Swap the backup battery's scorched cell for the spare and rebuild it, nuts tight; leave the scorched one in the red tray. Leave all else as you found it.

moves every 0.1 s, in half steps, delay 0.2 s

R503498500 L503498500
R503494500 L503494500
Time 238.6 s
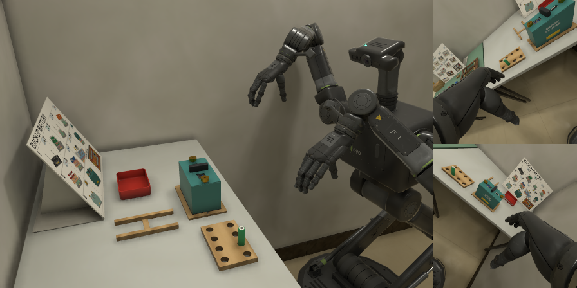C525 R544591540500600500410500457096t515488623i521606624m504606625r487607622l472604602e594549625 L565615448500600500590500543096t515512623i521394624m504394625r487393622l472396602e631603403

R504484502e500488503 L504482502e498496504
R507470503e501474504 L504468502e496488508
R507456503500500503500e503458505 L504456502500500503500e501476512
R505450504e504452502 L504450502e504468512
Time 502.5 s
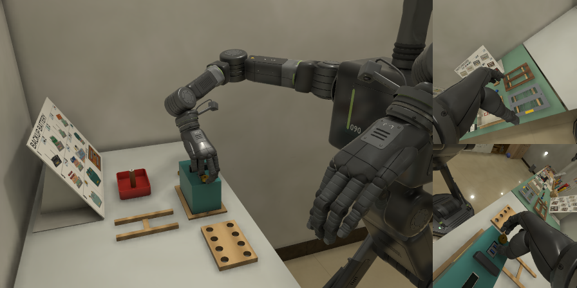C525 R491623467500600500573500431033t515523625i523570625m507570625r490540566l479539559e509563542 L546569348500600500590500543096t515512623i521394624m504394625r487393622l472396602e625563324

R501498502503438500500e479496446
R502500503503468500500
hold
hold
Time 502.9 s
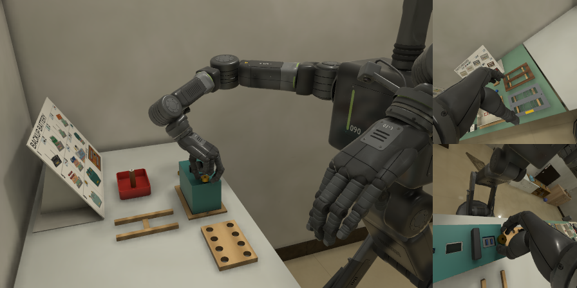C525 R491623466501600500598499480033t515523625i523570625m507570625r490540566l479539559e505563531 L546569348500600500590500543096t515512623i521394624m504394625r487393622l472396602e625563324

hold
hold
hold
Rt500506499i500496500m500495500
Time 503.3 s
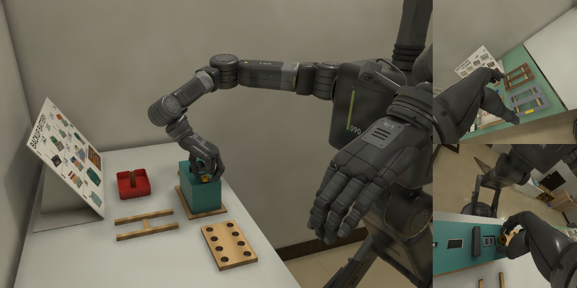C525 R491623466500600500598500481033t515523625i523570625m507570625r490540566l479539559e505562531 L546569348500600500590500543096t515512623i521394624m504394625r487393622l472396602e625563324

hold
Rt500505500i500496500m500495500
Rt500499500i500496500m500495500
Ri500496500m500495500
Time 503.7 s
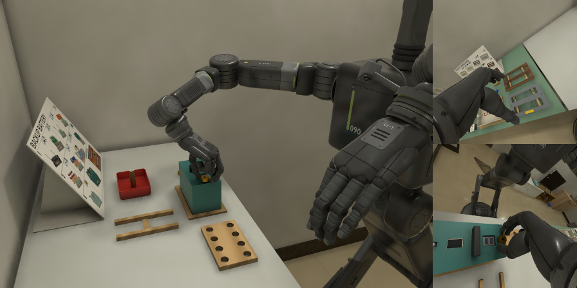C525 R491623466500600501598500481025t515526624i523567625m507566625r490540566l479539559e505562531 L546569348500600500590500543096t515512623i521394624m504394625r487393622l472396602e625563324

Ri500496500m500495500
Ri500496500m500495500
Ri500496500m499500500
Ri500496500
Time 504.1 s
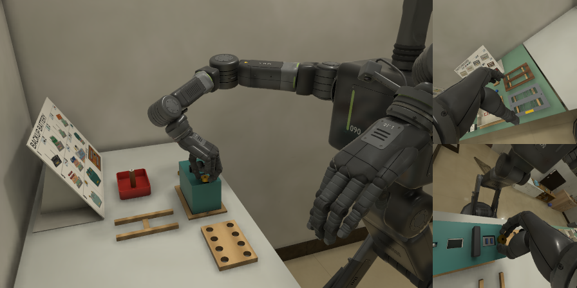C525 R491623466500600501598500481021t515525624i523560625m507560626r490540566l479539559e505562531 L546569348500600500590500543096t515512623i521394624m504394625r487393622l472396602e625563324

Rt500502500i501500500m500498499
Rt501508499i500498499m500494498r500500499l500500499
Rt501512497i499495498m500492497r500500497l501500497
R501500502498510501500
R501500502498526501500t501511497i499494498m500492497r500500497l501501497
R501498502501548502500r500500497l501501498
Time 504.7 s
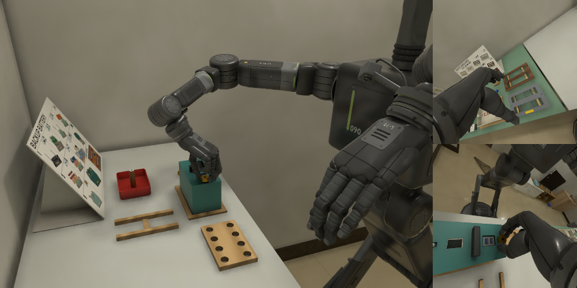C525 R491623466500600500598500478018t515527624i524560625m506560625r490540563l479539557e505563531 L546569348500600500590500543096t515512623i521394624m504394625r487393622l472396602e625563324

R500498503501570502500t501512497l500500498e524498559
R500498503498590501500t501513497i499494498m499492497r500500497l500500498
R501498504498606501500t501515496i498493498m499491496l500500498e544496584
R501498504498612501500m499490496r500501497l500501498
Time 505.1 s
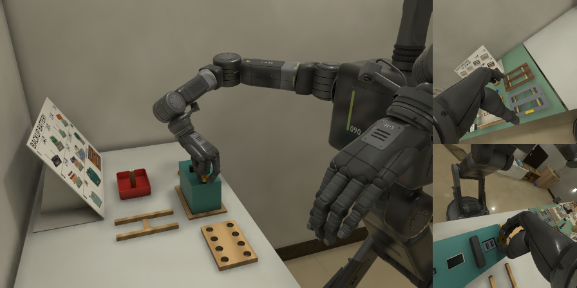C525 R491623466499600501578501438017t515527624i524559625m507560625r490540560l479540554e509563542 L546569348500600500590500543096t515512623i521394624m504394625r487393622l472396602e624563324

R501500504498612501500l500501498
R501500504498604501500t502515496r500501498e544482560 Le499502498
R501500504500592500500
R501500504500580500500
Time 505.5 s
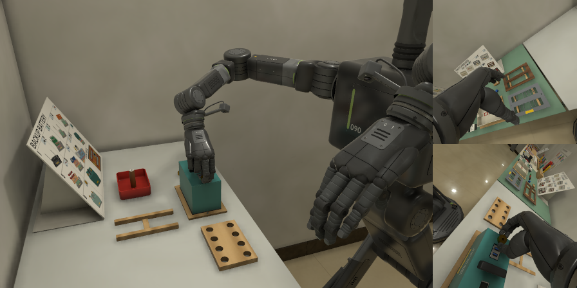C525 R490623466500600501513501401017t514528624i523560625m507560626r490541557l478541552e519560557 L546569348500600500590500543096t515512623i521394624m504394625r487393622l472396602e625563324

R502500503500574500500r500501499l500501499
R503500505500574500500
R503500505500574500500
R503500505501576502500
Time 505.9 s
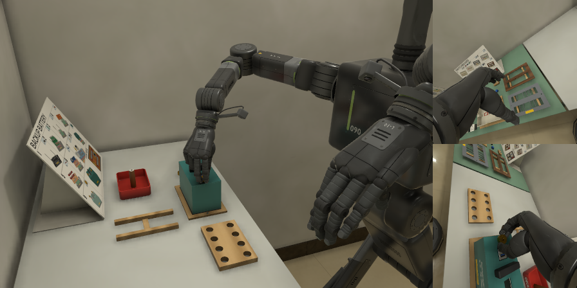C525 R490623466500600501460501408017t514528624i523560625m507560626r490542556l478542551e522559561 L546569348500600500590500543096t515512623i521394624m504394625r487393622l472396602e625563324

R503500505501582502500
R502500503501590502500
R502500503500598500500
R502500503500608500500
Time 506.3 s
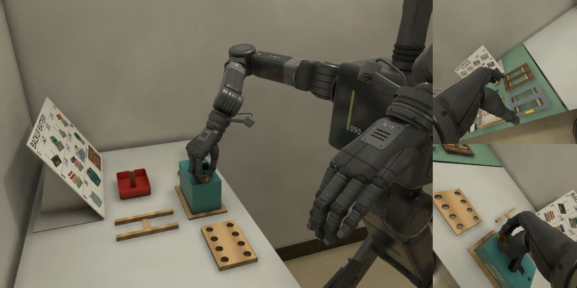C525 R490623466500600500417500444017t515528624i523560625m507560626r490542556l478542551e519559558 L546569348500600500590500543096t515512623i521394624m504394625r487393622l472396602e625563324

R505500504501616502500
R505500504503618500500e440500386
R505500504503618500500e449494385
R507500503502620499500e461472385 Le502502499
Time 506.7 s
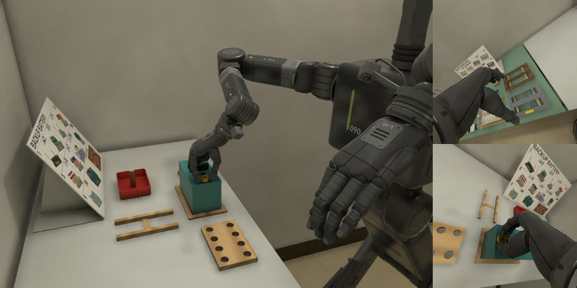C525 R490623467500600499402500519017t515528624i523560625m507560626r490542556l478542551e508560540 L546569348500600500590500543096t515512623i521394624m504394625r487393622l472396602e625563324

R507500503502618499500e475448388
R506500501503618498500e487432397
R506498501503604498500e496446420
R506498501502576499500e501462448
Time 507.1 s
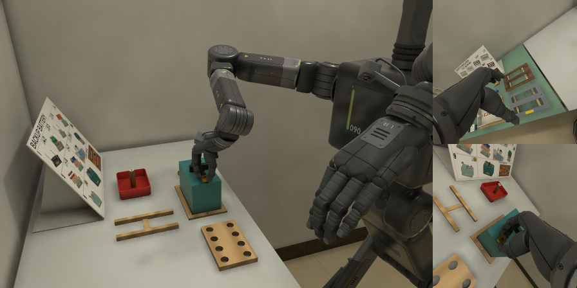C525 R490623467500600499448500585017t515528624i523560625m507559625r490542556l478542551e503551519 L546569348500600500590500543096t515512623i521394624m504394625r487393622l472396602e625563324

R506500498502548499500e508446453
R507500500502538499500e528396424
R504498499500538500500e540384411
R503498500500538500500e542412417
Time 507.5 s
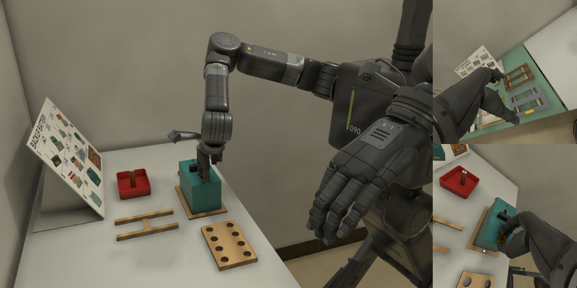C525 R490624467500600501488499599017t516528624i523560625m507559625r490542556l478542551e505538507 L546569348500600500590500543096t515512623i521394624m504394625r487393622l472396602e625563324

R502498499499532498500e529452443
R500498500499520498500
hold
hold
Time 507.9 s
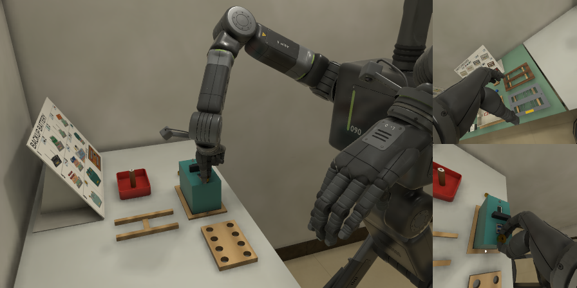C525 R490623467500600500509500600017t516528624i523560626m507559626r490542556l478542551e511526495 L546569348500600500590500543096t515512623i521394624m504394625r487393622l472396602e625563324

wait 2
Rt500508498i500495498m499494497r500501500
R501498502500496500500t500501500i500499500m500499500r500501500
R501498502500490500500t500499500i500501500m500501500r500499500
R501498502500480500500t500499500i499502500m500502500r500499500e498502511
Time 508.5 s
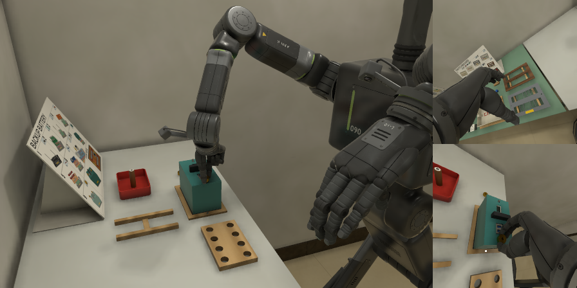C525 R490623467500600501509499600018t516527624i524561625m506559626r490543556l478542551e511526495 L546569348500600500590500543096t515512623i521394624m504394625r487393622l472396602e624563324

R501498502500462500500t500498500i499502500m500502500e489514530
R501498502500440500500t500497500i500502500m500502500e482524551
R500498503499414498500t500494500i500508500m500510500r500499502l500499502e478538574
R500498503499398498500t499497500i500508499m500511499r500499503l500499503e478554594
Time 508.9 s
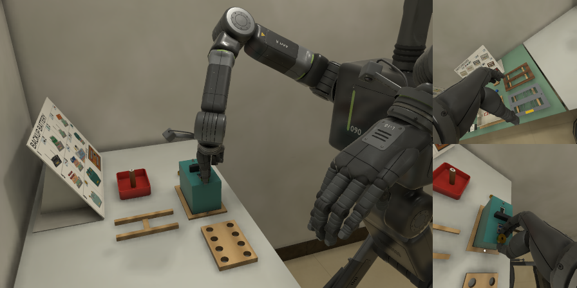C525 R490623466500600501483499598023t516525624i523564626m506562626r490542556l478542551e509528501 L546569348500600500590500543096t515512623i521394624m504394625r487393622l472396602e625563324

R500498503498388501500t499500500i500505499r500499507l501498506e483562609
R501498502497386502500m500502500l500499504e496558613
R502498503498386501500m500499500e510554615
R502498503498386501500m500498500r500500502l500500502
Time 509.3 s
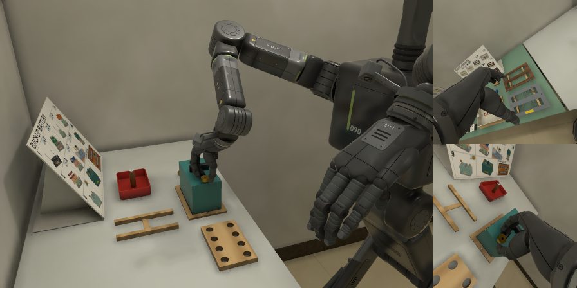C525 R490623466501600500419501559034t515523624i523571625m506573625r490540562l478540556e506539521 L546569348500600500590500543096t515512623i521394624m504394625r487393622l472396602e625563324

R501500502498386501500r500500502e539548629
R501498502498386501500r500500502l501499503
R502500503500390500500
R501500502499396498500
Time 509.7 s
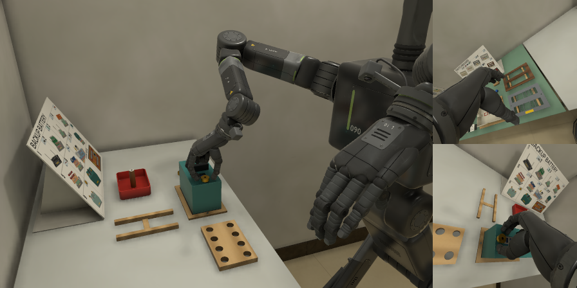C525 R490623466500600501401501483033t515523624i523571625m506571625r490540565l478540558e513549546 L546569348500600500590500543096t515512623i521394624m504394625r487393622l472396602e625563324

R501500502499408498500
R500498500497420500500e530498535
R500498500497426500500
R497498500497432500500
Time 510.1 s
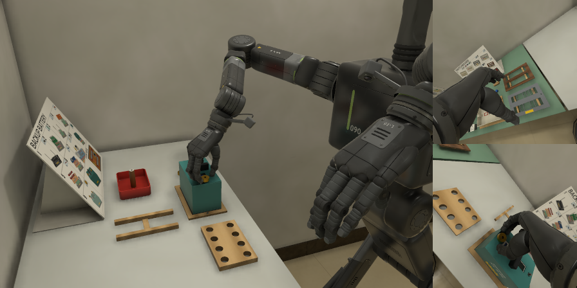C525 R491623467500600502433501426033t515523624i523571625m506571625r490540566l479539560e521551558 L546569348500600500590500543096t515512623i521394624m504394625r487393622l472396602e625563324

R498500501499434498500e501518504
R498500501499434498500e495536503
R500500500500432500500e488540494
R500498500498424501500e481542484
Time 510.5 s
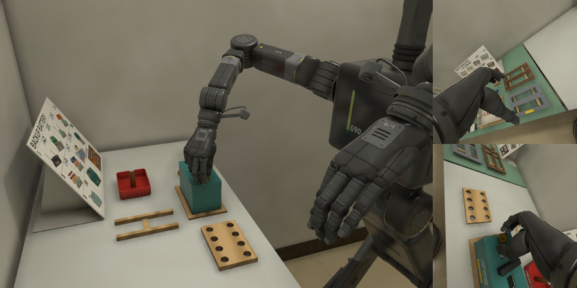C525 R490623467501600501475501403033t515523624i523571625m506571625r490540566l479539560e522554560 L546569348500600500590500543096t515512623i521394624m504394625r487393622l472396602e625563324

R503498500500414500500e473544472 Le496508501
R502496499499404498500
R502498499499394498500
R502500499499388498500
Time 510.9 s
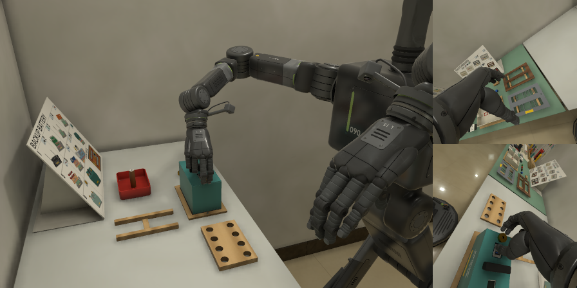C525 R490623467500600501532501405033t515523624i523571625m506571625r490540566l479539560e516562554 L546569348500600500590500543096t515512623i521394624m504394625r487393622l472396602e624564324

R502500499500384500500e449502406
R502502499500392500500
R502500499500408500500
R501502502501434502500
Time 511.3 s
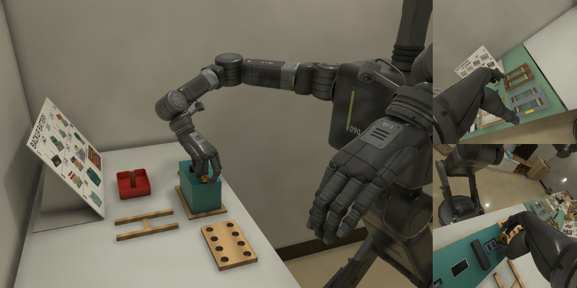C525 R490623466500600499590499456033t515523624i523571625m506571625r490540566l479539560e507563537 L546569348500600500590500543096t515512623i521394624m504394625r487393622l472396602e625563324

R501498502501466502500
hold
hold
hold
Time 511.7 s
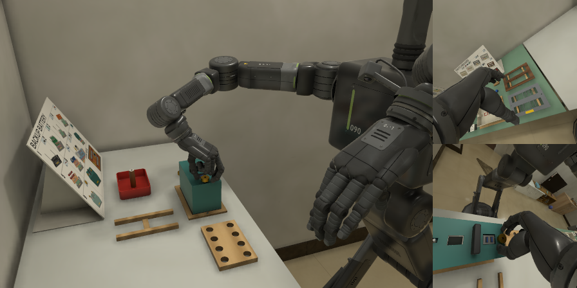C525 R490623466501600500599499485033t515523624i523571625m506571625r490540566l479539560e504564530 L546569348500600500590500543096t515512623i521394624m504394625r487393622l472396602e625563324

hold
R501498502t500501500m500498500
Rt500504500i500497500m500495500
hold
Rt500504500m500495500
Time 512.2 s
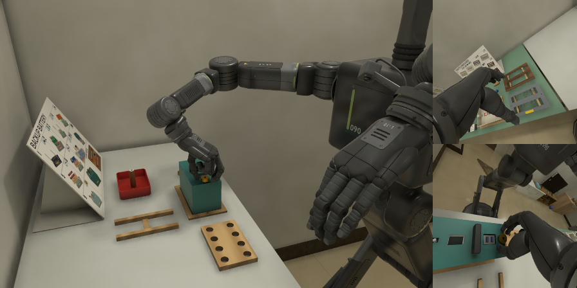C525 R490624466500600500599500484031t515524624i523571625m506570625r490540566l479539560e504564530 L546569348500600500590500543096t515512623i521394624m504394625r487393622l472396602e625563324

Rt500503500i500497500m500495500
Rt500503500m500495500
Rt500499500i500497500m500495500
Rt500498500i500497501m500500499
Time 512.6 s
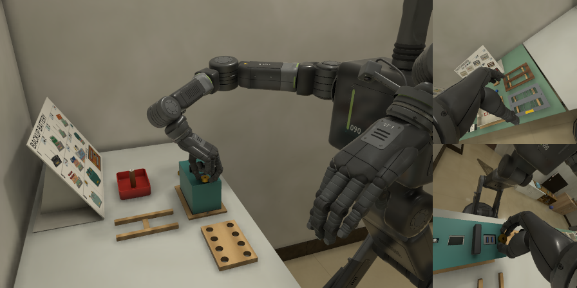C525 R490624467500600500599500484022t515528624i523567625m506563625r490540566l479539560e504564530 L546569348500600500590500543096t515512623i521394624m504394625r487393622l472396602e625563324

Ri500497501m500501500
Ri500496500
Ri500494500
R501498502t500501500i500498500m500499500
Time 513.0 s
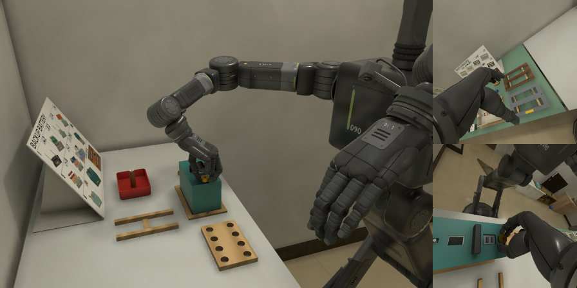C525 R490623466500600500599500484022t515526624i523563626m506564626r490540566l479539560e504564530 L546569348500600500590500543096t515512623i521394624m504394625r487393622l472396602e625563324

Rt501507499i500497499m500496499l500500499
Rt501512497i499494497m500494497r500500497l500500498
R501498502500502500500l501500497
R501498502500516500500t501510498i499493498m500494498r500500497
R501498502500532500500r500500497l501501497e509496528
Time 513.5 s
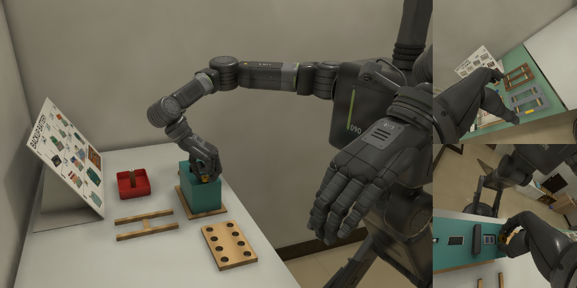C525 R490624466500600500599500484018t515529624i524561625m506562625r491540563l479539558e504564530 L546569348500600500590500543096t515512623i521394624m504394625r487393622l472396602e625563324

R502498503500556503500t501510498
R501498504501578502500m499494498r500500497l500500498
R501498504500586500500t502512497r499500497l500500498e534494574
R500498503498590501500t503513496i499493498m499492497l500500498
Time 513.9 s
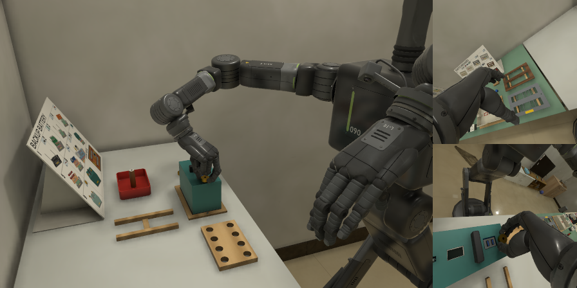C525 R490623467500600501587501450018t514529624i524561625m507562626r491540560l479540555e508564539 L546569348500600500590500543096t515512623i521394624m504394625r487393622l472396602e624564324

R501498504498588501500t503515496i499492498r500501498l500501498
R501498504498588501500i498492497m500491496
R501498504500590500500r500501499l500501499e541490559
R502498503500590500500t503514496r499501499l500501499
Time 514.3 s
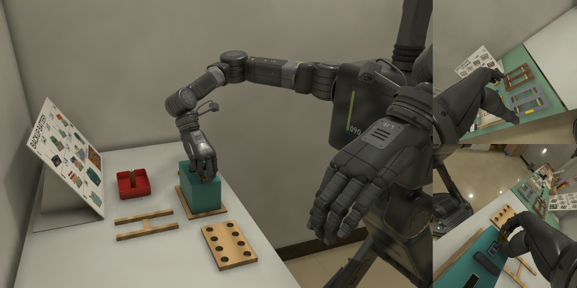C525 R490624467500600501541501409017t514530624i524561626m506562626r490541558l479540552e515563553 L546569348500600500590500543096t515512623i521394624m504394625r487393622l472396602e624563324

R502498503498584501500
R502498503498580501500
R503498505500568500500r500502499
R503498505500552500500
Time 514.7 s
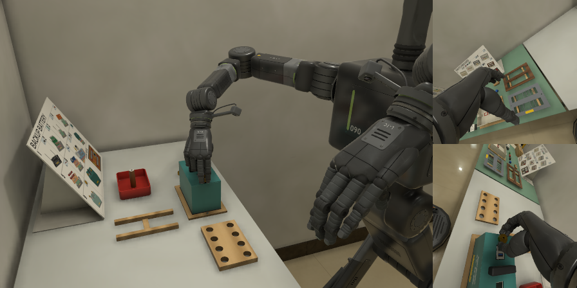C525 R490624467500600500482500402017t514530624i523561625m507563626r490542557l478541551e522561561 L546569348500600500590500543096t515512623i521394624m504394625r487393622l472396602e625563324

R501498504501532502500e505492504
R501498504501514502500
hold
hold
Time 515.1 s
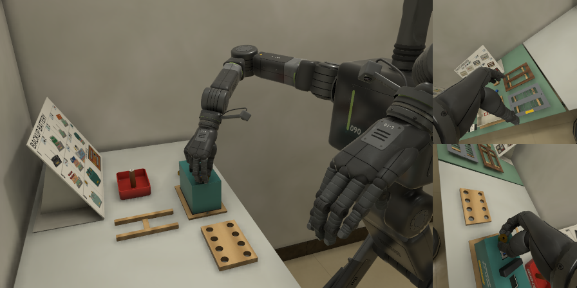C525 R490623467500600500458500409017t515530624i523561625m507563626r490543556l478541551e523560562 L546569348500600500590500543096t515512623i521394624m504394625r487393622l472396602e624563324

R501498504500512500500t503516495i499490497m499489495
R501498504500524500500t503522493i498487496m499486494
R501498504501532502500t503522492
R502498503503538500500t503522492i497487495m499485493
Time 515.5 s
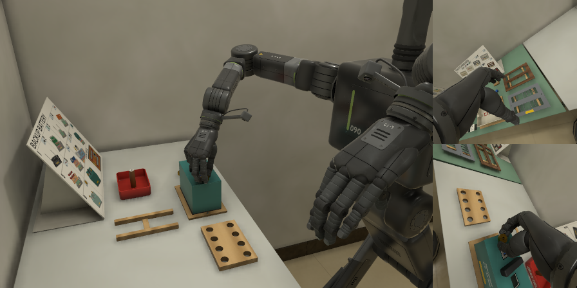C525 R490624467500600499451500413016t515531624i524561625m506563625r490543556l478541551e523560562 L546569348500600500590500543096t515512623i521394624m504394625r487393622l472396602e624563324

R502498503503540500500
R501498504501540502500
R502498506501542502500
R502498506500542500500
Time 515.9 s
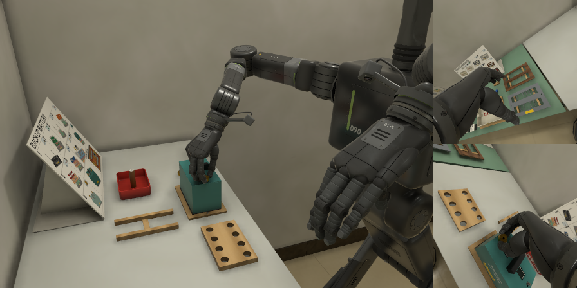C525 R491624466500600500430500429016t515531624i523561625m506562625r490543556l478541551e522561561 L546569348500600500590500543096t515512623i521394624m504394625r487393622l472396602e624563324

R503500505502542499500
R501500504503540500500e479496473
R502498506503540500500
R503498505501542502500
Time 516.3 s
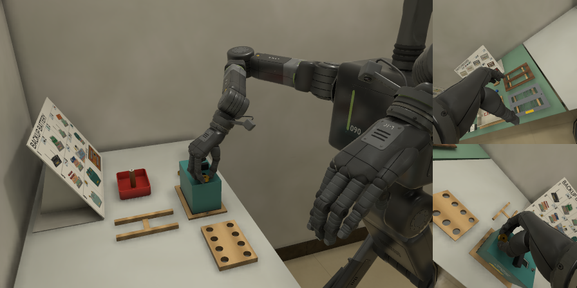C525 R491624466500600500412500452015t516531624i523561625m506563625r490543556l478541551e519561557 L546569348500600500590500543096t515512623i521394624m504394625r487393622l472396602e624563324

R503500505501542502500
R503500505502540499500
R503498505502542499500e474494462
R503498505503540500500
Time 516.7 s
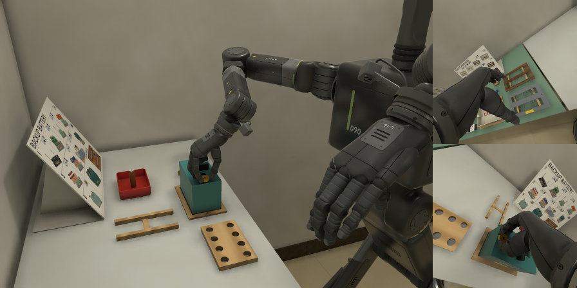C525 R491624466500600499402500478015t515531624i523561625m506563625r490543556l478541551e514561551 L546569348500600500590500543096t515512623i521394624m504394625r487393622l472396602e624563324

R503500505503530500500
R502500506502522499500
R502500506502516499500
R503500508502514499500
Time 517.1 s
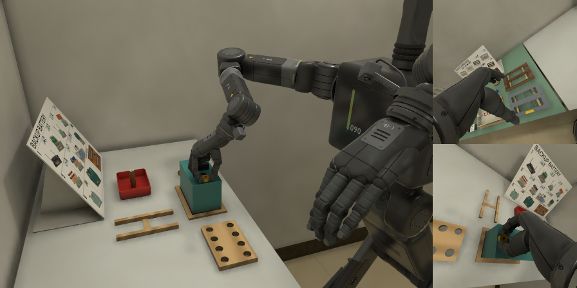C525 R491623466500600500400500500015t514531624i523560625m506563625r490543556l478541551e511560545 L546569348500600500590500543096t515512623i521394624m504394625r487393622l472396602e625563324

R505500507502514499500
R501498502500496500500
hold
Ri499489496
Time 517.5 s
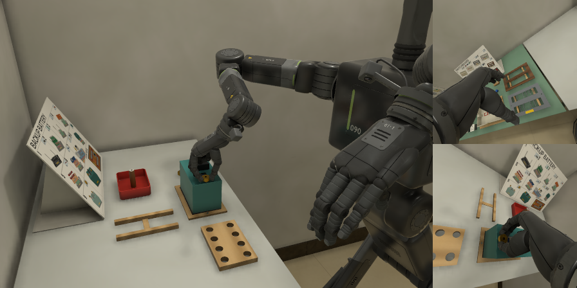C525 R490623466500600500400500505015t514531624i523560625m506563625r490543556l478541551e510560543 L546569348500600500590500543096t515512623i521394624m504394625r487393622l472396602e625563324

hold
hold
R502498503503512500500
R502498503503524500500
